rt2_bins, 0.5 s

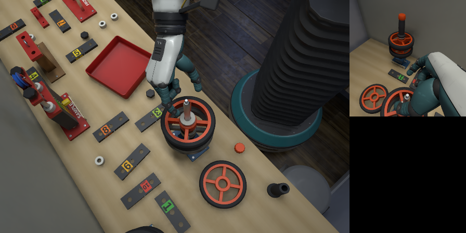R 539 -415 1160, 21 47 -86, 91 -41 0, 38, tips 15 10 125, 16 84 125, 7 44 74, -10 40 66, -21 39 60. Base. Camera 748 -343 1626, -33 -17 -93, -28 96 -8

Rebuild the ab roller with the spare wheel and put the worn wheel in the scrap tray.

0 121 124 71 128 127 109 154 128 128 128 128 128 128 128 128 128 128 128 128 128 128 128 128 128 128
